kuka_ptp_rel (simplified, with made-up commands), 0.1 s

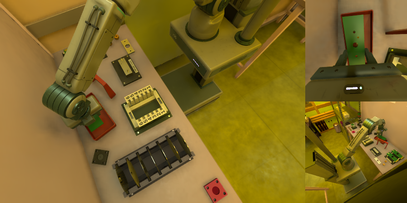R joints -10 53 16 66 -27 62 -69, 701 175 912, 12 -15 -98, -98 -20 -8, 52. Torso joints 507. Base. Camera 546 428 1440, -15 -35 -93, -88 47 -4

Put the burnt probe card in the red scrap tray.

PTP_REL {A1 -0.05, A2 -0.08, A3 -0.13, A4 1.09, A5 -0.12, A6 -0.95, A7 0.45}
GRIP(42.0)
